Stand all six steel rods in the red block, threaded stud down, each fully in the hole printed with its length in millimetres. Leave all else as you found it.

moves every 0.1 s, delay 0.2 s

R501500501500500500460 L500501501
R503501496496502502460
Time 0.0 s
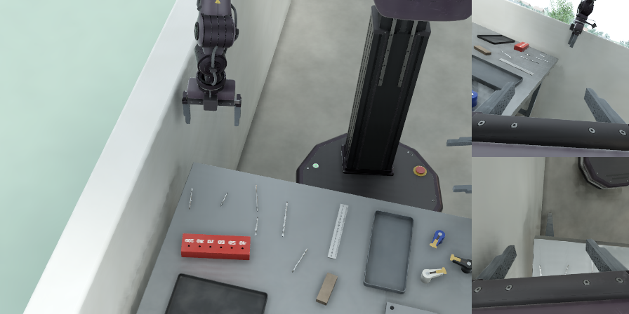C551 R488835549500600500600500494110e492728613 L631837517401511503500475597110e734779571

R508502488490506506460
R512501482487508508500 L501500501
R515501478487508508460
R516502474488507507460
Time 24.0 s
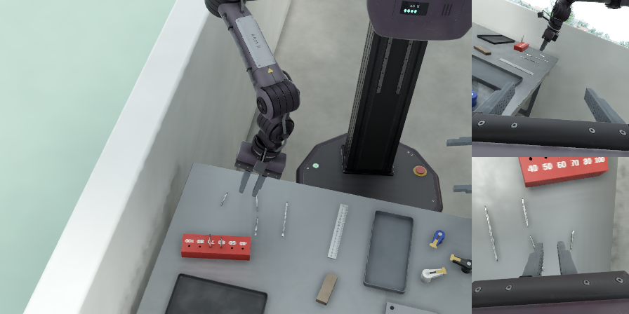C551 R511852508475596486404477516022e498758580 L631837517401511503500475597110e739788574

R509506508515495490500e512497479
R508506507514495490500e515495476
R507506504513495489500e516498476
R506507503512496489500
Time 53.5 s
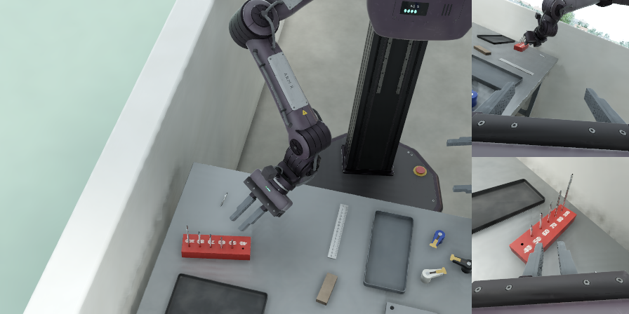C551 R503852485432561458436480575022e512763560 L632837517401511503500475597110e739788574

R496501518514497488500
R496501517514496487500
R495501517513496487500
R495502518513496487500
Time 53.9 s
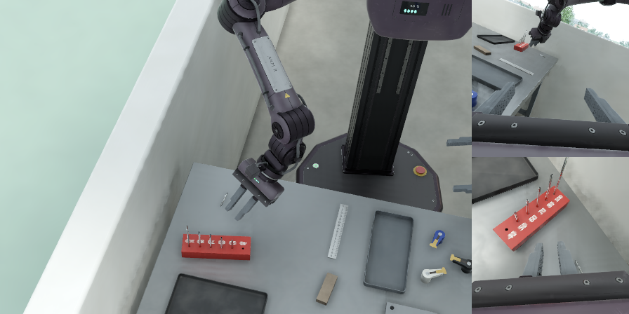C551 R501852493446580472429476566022e505759568 L631837517401511503500475597110e739788574

R495502517512496487500
R496502516512495486500
R496503515512495486500e501497499
R496503514511495486500
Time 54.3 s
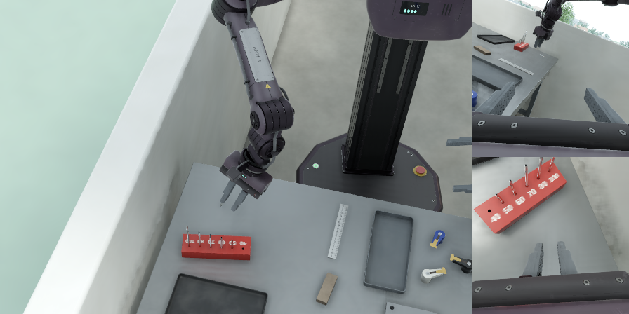C551 R498853500464592487420477556022e502758572 L631837517401511503500475597110e739788574

R496503513511495486500
R497504512511495486500
R498506511511495485500
R498506509510495485500
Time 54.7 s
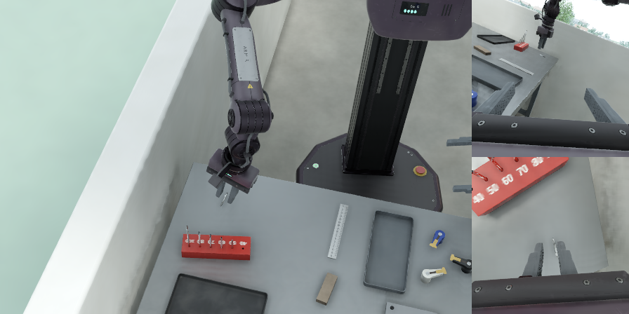C551 R496854505485599503412485546022e502758572 L631837517401511503500475597110e739788574

R498506507509495486500
R500509504505497491500
R501511502
R500508502
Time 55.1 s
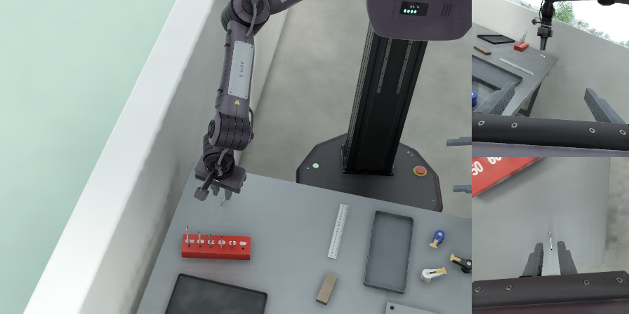C551 R495856509506598519407498537022e509761563 L631837517401511503500475597110e739788574

hold
hold
hold
hold
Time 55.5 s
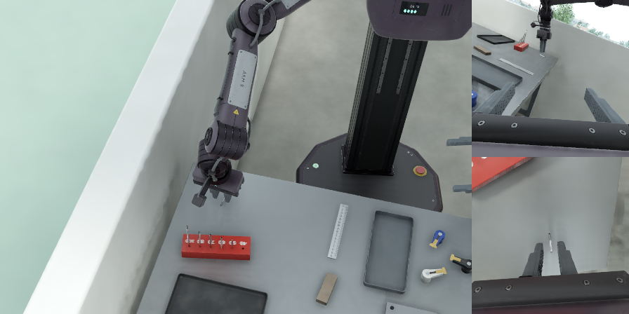C551 R495859509508598520407500537022e511764561 L631837517401511503500475597110e739788574

R501506501
R501512501500500500491
R501512501
R500509501
R500506501
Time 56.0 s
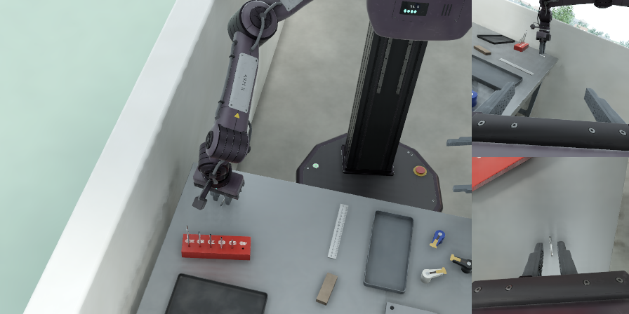C551 R495862509508598520407500537022e512765560 L631837517401511503500475597110e739788574

R501504501
R501503501
hold
R501502501500499500487
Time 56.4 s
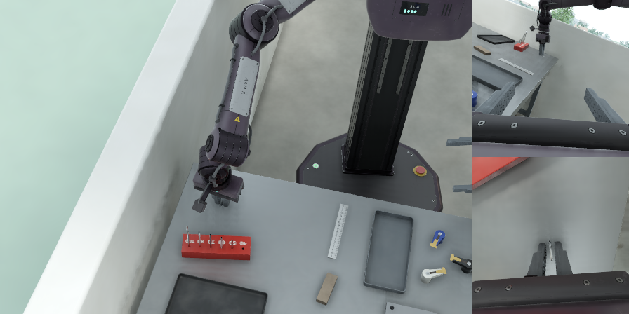C551 R495864509508598520407500537013e513767559 L631837517401511503500475597110e739788574

hold
R500502501500500500500
hold
hold
hold
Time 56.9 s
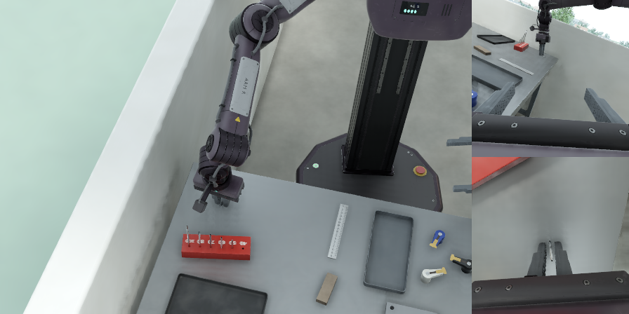C551 R495864509508598520407500536012e513767559 L631837517401511503500475597110e739788574

hold
hold
R500496502
R501491501500500501500
R501489499496502506500
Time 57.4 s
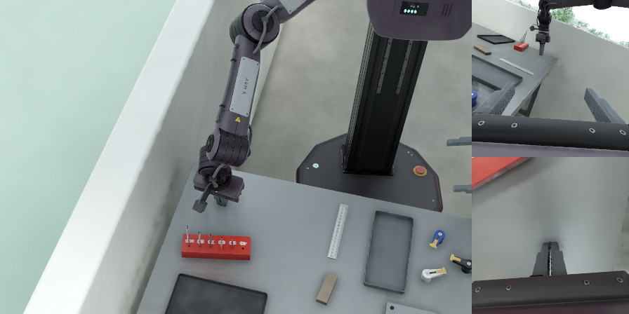C551 R495864509508598520407500536003e513767559 L632837517401511503500475597110e739788574

R502490495492504512500
R503491492490505514500
R504491489489505514500
R504491487489505514500
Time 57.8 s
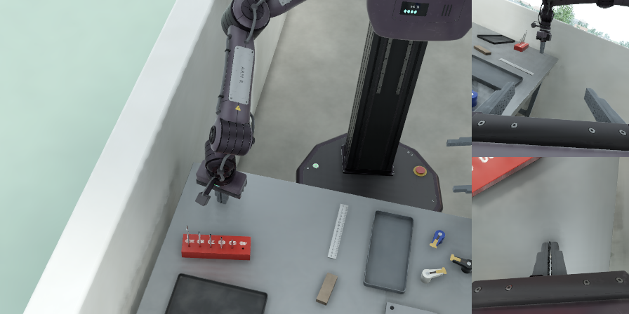C551 R495860508499599514408494539003e507763565 L631837517401511503500475597110e739788574

R504491487489505513500
R504492486488505513500
R504491485488505513500
R506491483488505513500
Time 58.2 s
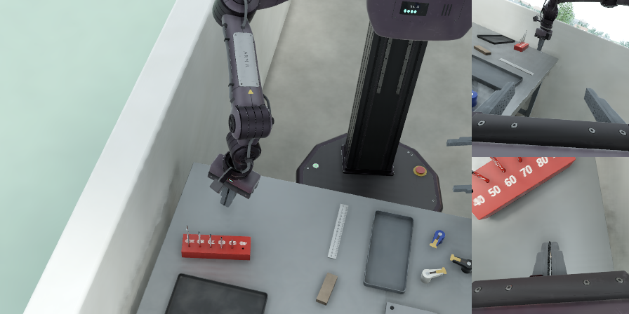C551 R497856502480598497414484548003e502760571 L632837517401511503500475597110e739788574

R506492483488504513500
R505493482488504512500e507496491
R505493482487504512500
R505492482486504512500
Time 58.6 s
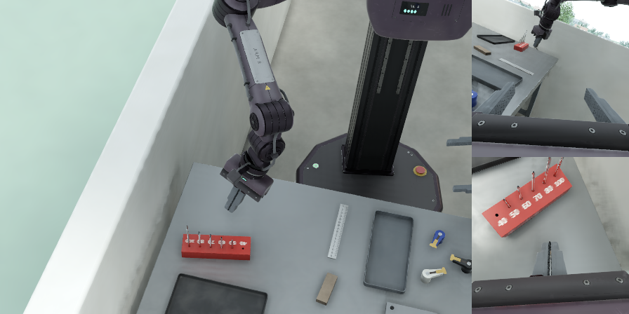C551 R500852495461590481422478558003e503759571 L631837517401511503500475597110e739788574

R505493483486504511500
R505494483486503511500
R505495483486503511500
R505495484486503511500
